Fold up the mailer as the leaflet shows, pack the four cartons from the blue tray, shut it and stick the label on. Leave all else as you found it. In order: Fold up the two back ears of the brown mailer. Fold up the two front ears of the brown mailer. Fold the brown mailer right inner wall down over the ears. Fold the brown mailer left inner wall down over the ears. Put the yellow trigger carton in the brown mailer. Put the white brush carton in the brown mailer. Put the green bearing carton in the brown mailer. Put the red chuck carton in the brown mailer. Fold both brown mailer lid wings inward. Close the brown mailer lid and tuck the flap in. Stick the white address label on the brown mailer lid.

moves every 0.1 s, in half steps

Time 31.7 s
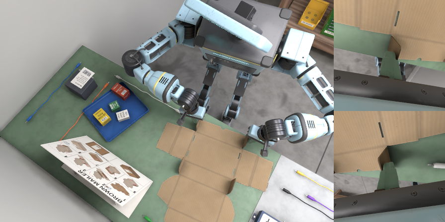C565 R525791368522597490411524538000e451740422 L585792344478597509411476538000e671753355

R553510479499500496500 L448508523502500506500
R548518480 L452518520
R541528483499500498500 L457528518
R532536486 L468534514
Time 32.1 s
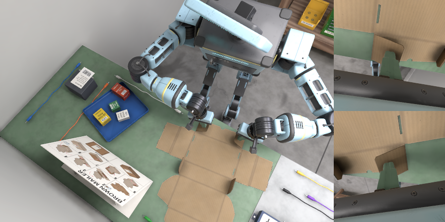C565 R535796364524597490411526538000e458743414 L575797348476597510411474537000e663756351

R526538491 L475538511
R518538493e515516487 L482540507
R510536497e509512492 L488534505
R506526498 L494526502
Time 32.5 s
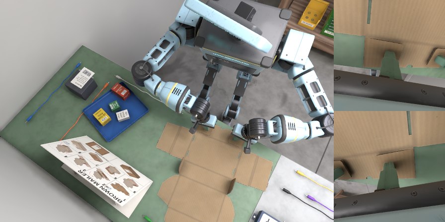C565 R538803363524597490411526538000e462747412 L572804349476597510411474538000e660761351

R503518497 L497516503
L498516501
R502514499 L498512501
R498494501503500503500 L504492499502500496500
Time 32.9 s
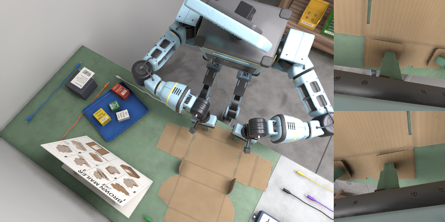C565 R538803363523597490411526538000e462747412 L572804349476597509411475538000e660761351

R490470503504500507500 L510468497498500491500
R477444509506500513500 L523444491494500487500e497460490
R463432515508500519500 L535434486492500481500e497450490
R457432518508498522500 L544432481490500479500
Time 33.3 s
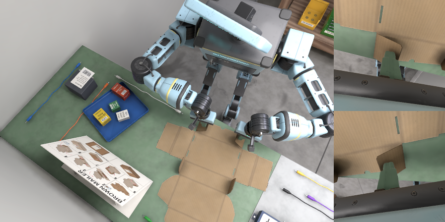C565 R534794365514599494409516539000e462740411 L576794347486599506409485538000e659754349

R457436511507498520540 L539436472490500479540
R474460482507492515540 L505450444493500482540
R493482448505484509540 L463464413496504485540e434460478
R503500432502480506540 L443482393495526491540e424458478
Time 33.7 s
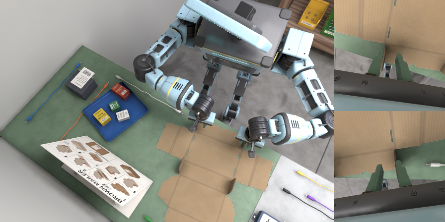C565 R528784359503600499405503531035e466733409 L576782333499600501409499542035e652746346

R505504432502478506540e549496469 L445490386493550495540e426470484
R512514440501476504540e548502470 L450496388494564500540e424486488
R517522446500472503540 L451498387496568501530e420490492
R519538455498470501529 L453502393494564500500e418490496
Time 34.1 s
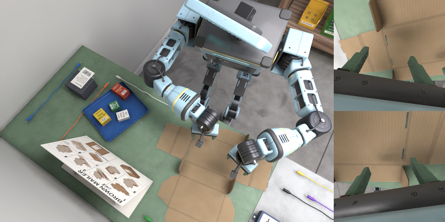C565 R531788347500600501401500512092e476734402 L566781309499600498437501578086e635741343

R520540459497470500500 L456502401494562500500e418488502
R522546461500470500500 L462510422496566498500e419490503
R523546459500468500500 L468516443497570497500
R519536470499476498500 L484536466500574497500
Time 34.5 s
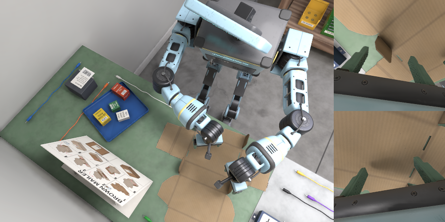C565 R535797339500600501400500492100e486740398 L559783295499600497475502597086e618739344

L500560484500576497500
R502502499498498501500 L506552495499554498500
L503522500497524500500
hold
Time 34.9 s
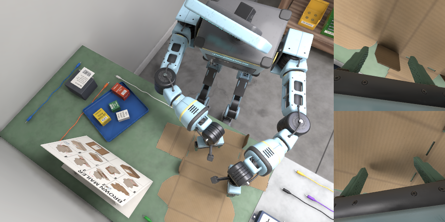C565 R536798338500600500401500487100e488741397 L559792293500600497514503599086e617743344

hold
R499526498 L503520503500498500500
R500548497 L504538505
R502554499 L505538506
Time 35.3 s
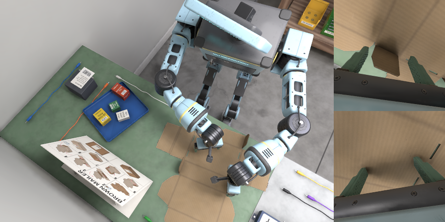C565 R536804337499600500401499487100e488744397 L560796293500600497513503599086e618746344

R503544500 L504520507
R500536500500500500500 L505502512
L506488510503500500500
L507476515
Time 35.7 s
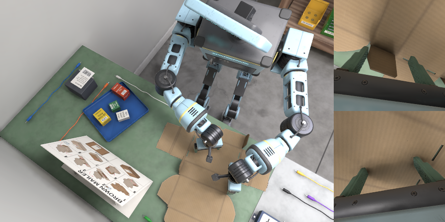C565 R536805337501600499401500487099e488745397 L561796296499600497513503599087e621747344

L508468522504500499500e517476496
L515462530506498498500e528478499
L520462538507498499500e531486497
L519472544509500498500e537490500
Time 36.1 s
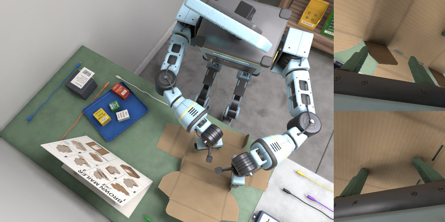C565 R536805337501600499401500487099e488745397 L564788303500600500513500599087e627743343

L520484546509500498500
L522494547509500498500
L523502549509500498500
L522512547509500498500
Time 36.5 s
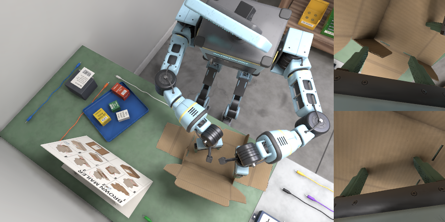C565 R536805337501600499401500487099e488745397 L567786312500600503513497599087e635743343

L521518543
L516522534507500499500
L512520524
L508516512506500498500
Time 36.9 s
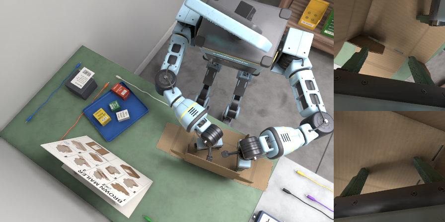C565 R536805337501600499401500487099e488745397 L571788320500600505514495599086e641745344

hold
hold
L500510497
R500528503501500502460
R500494506501502502460e494486502 L502510499
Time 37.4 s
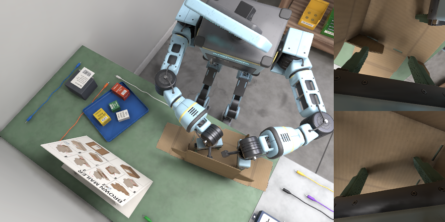C565 R536805337501600499401500487098e488745397 L571788321500600505513495599086e641745344

R499456514497506503460 L503512500
R496428527488516505460
R496432545481524506460
R494442555478530505470
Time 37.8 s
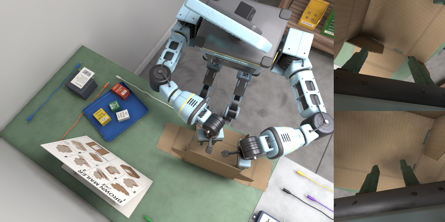C565 R536794343497600491400497498038e481737400 L571788321500600505514495599086e641745344

R493446556477530504500
R491454557475528505500e461452528
R488464560475528505500
R485480568473526505500
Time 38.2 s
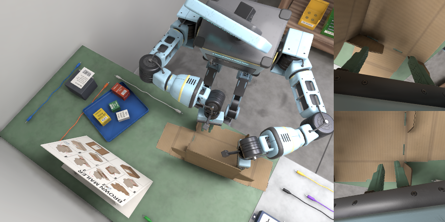C565 R534784357490596474402495520022e471728406 L571788321500600505514495599086e641746344

R480492572470522505500
R477498575469522503500
R479502568473520502500
R483522530483512501500
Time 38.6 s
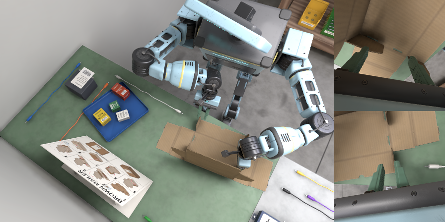C565 R529782372482588455407500536022e464724412 L571788321500600505513495599086e641745344

R488542492496504501492
R490544479
R493534482501500502479e502514496
R497518490
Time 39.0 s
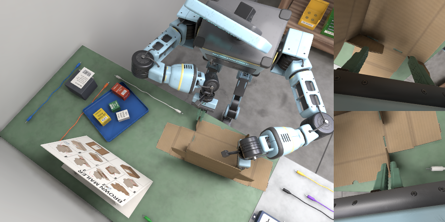C565 R527789370481587454408500538007e464729411 L571788321500600505514495599086e641745344

R499508496
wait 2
R497510497
R498510494504500499500
R494508487516500494500
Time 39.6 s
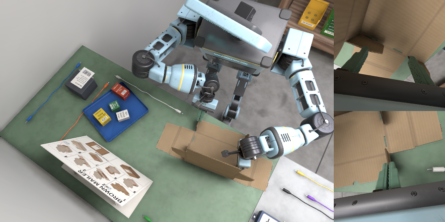C565 R527790370481586453408500538001e464729411 L571788321500600505514495599086e641746344

R489504478532502488500
R485504470547502481500
R483506465556502476500
R482512460562502474500
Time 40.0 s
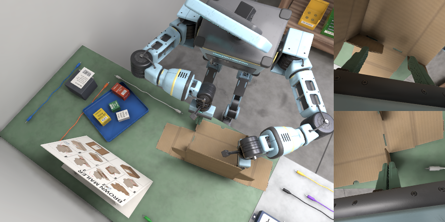C565 R525787365492598482408500538002e462730412 L571788321500600505513495599086e641746344

R482518460562502474500
R482526457547502481500
R481534456523500491500e529520478
R480542452e523516483
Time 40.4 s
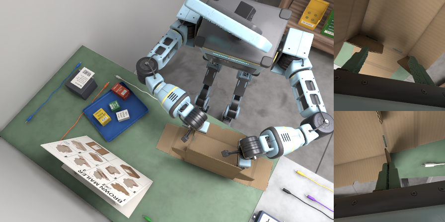C565 R522787357507598517407500538002e469735406 L571788321500600505513495599086e641745344

R477550451498502501500
R481554456
R483556462
R487554469
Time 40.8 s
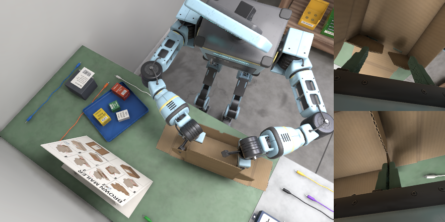C565 R518793348508598518408501538003e474739403 L571788321501600505513495599086e641745344

R491548477
R496540485
R498528494
hold
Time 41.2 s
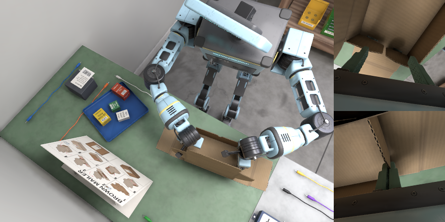C565 R517798344508598517408500539002e476741402 L571788321500600505513495599086e641745344

hold
R501512502 L506512498504514499500
R500508500 L512512498504528499500
R502506499 L514512498502534499500
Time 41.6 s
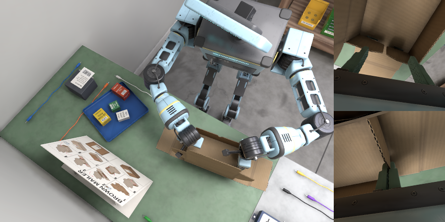C565 R517798344507598517408501539002e475741402 L572788321501600505523495597086e642745344

L512514498500534500500
L507514499496522501500
R500506500498500501516 L503514500494508502500
R500504500 L501512502496502501500
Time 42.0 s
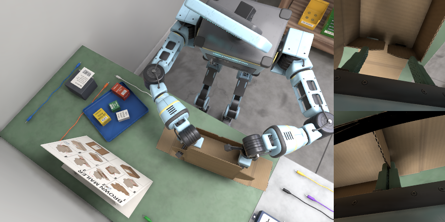C565 R517798344507598516408500538009e475741402 L574789320500600500537500593087e645746345

R500500500
R502492499
R500484497498500501500
R499460498488500505500 L501514502
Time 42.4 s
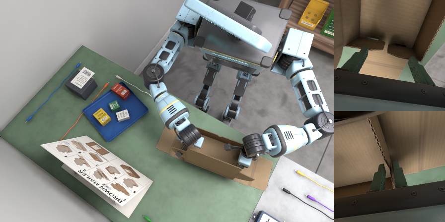C565 R517797344506599515408500539018e475741403 L574789321500600500538500593087e645746345

R492440499477498509482e470452520 L501516502
R474444504477498509500 Le503500500
R454462510485500507500 L501518502
R431482517494500502500
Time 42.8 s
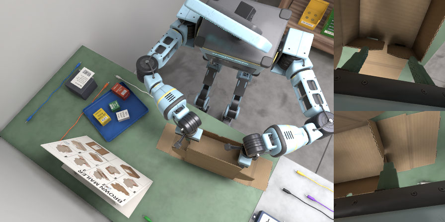C565 R511785346500600500407500538000e467732408 L574789321500600500538500593086e645745345

R416496522
R411510525
R417520526e451508544
R421534528e455510543
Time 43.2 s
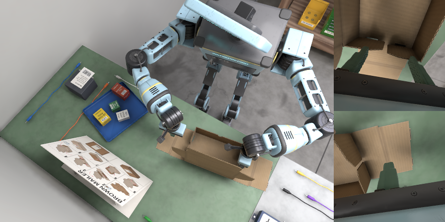C565 R493787351500600500407500538000e455734418 L574789321500600500538500593086e645745345

R424544528
R425552529
R433552526
R460556515
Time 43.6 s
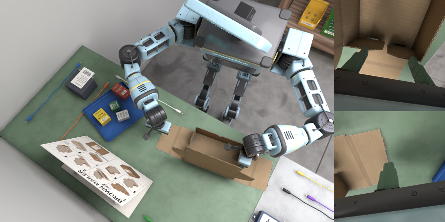C565 R477797357500600500407500538000e447739428 L574789321500600500538500593086e645745345

R490554503
R503544497
R503532497
hold
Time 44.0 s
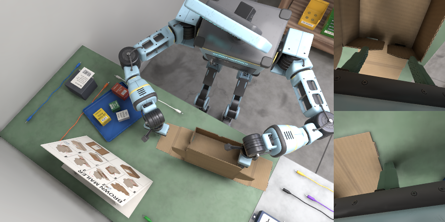C565 R476806358500600500407500538000e446743428 L574789321500600500538500593086e645745344

R502508499
hold
hold
R503504495 L501518502
R509502492
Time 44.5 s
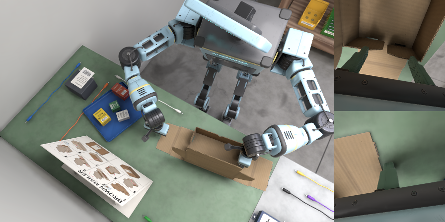C565 R476806358500600500407500538000e446743428 L574789321500600500538500593086e645745345

R512502490 L501518502
R513502491
hold
R506500498
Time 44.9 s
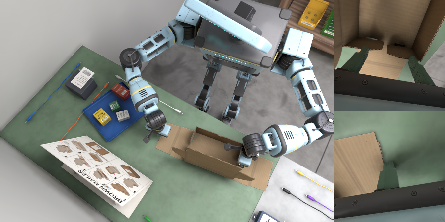C565 R478806356500600500407500538000e447743426 L574789321500600501538499593086e646745345

R506494498e502488499
R506486498
R507476496
R510470497
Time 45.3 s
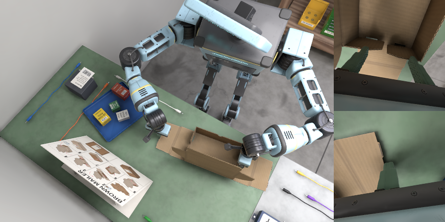C565 R478803356499600500407499538000e448741426 L574789321500600501538499593086e646745345

R518458493
R525450489
R532450486499498498500
R532460486
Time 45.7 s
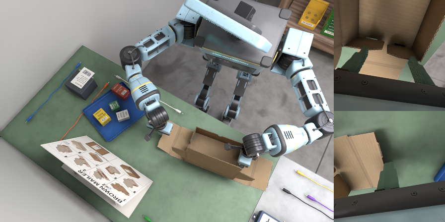C565 R481794355499600500407499538000e449737424 L574789321500600500538499593086e646745345

R502484499
R466512513
R459552517e478520527
R472578510e486530517
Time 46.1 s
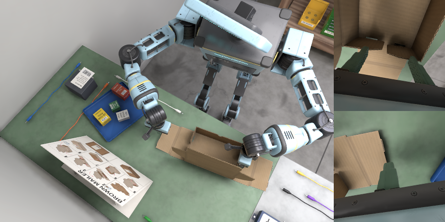C565 R477796357500600500407500537000e447738427 L574789321500600501538499593086e646745345

R488568505
R497538500
R502516499
hold
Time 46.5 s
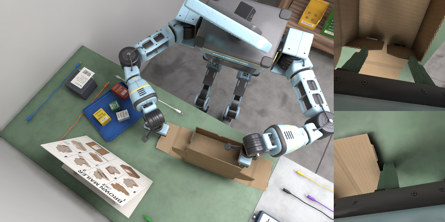C565 R476806357500600500407500537000e446743428 L574789321500600501538499593086e646745345

hold
R507500496 L501518502
R513496494
R515486493
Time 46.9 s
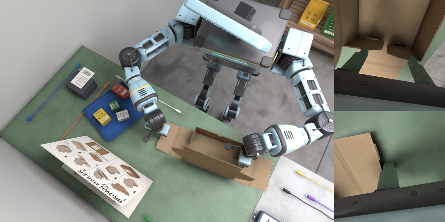C565 R477806357500600500407500537000e447743427 L574789321500600501538499593086e646745345

R512474495
R513464494
R521460490
R527462488
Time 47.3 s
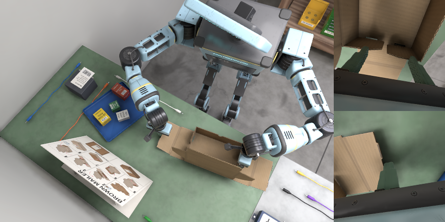C565 R480799356499600500407500537000e448740425 L574789321500600501538499593086e646745345

R532466486
R537470485e519480479
R541474483e522480476
R545482482
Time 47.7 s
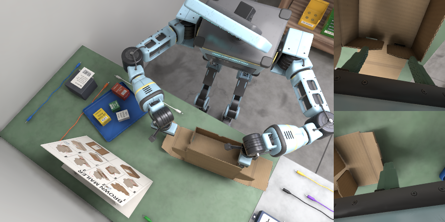C565 R487791353499600500407500537000e452736421 L574789321500600501538499593086e646745345

R545488482
R541486483
R537476485
R537468485
